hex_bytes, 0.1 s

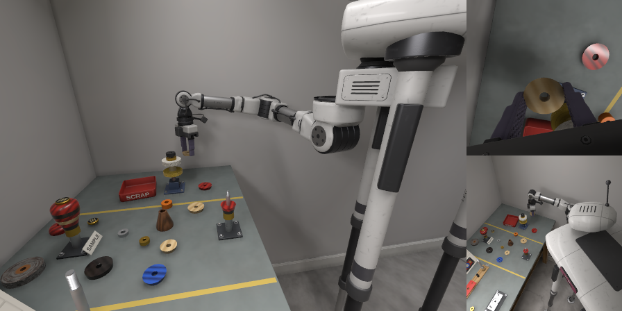R -204 286 870, -1 100 0, 68 0 -73, 49. Base. Camera 421, -1 33 94, 100 2 0

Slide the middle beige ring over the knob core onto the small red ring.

7DC92D7E180180C7F1A49800800800
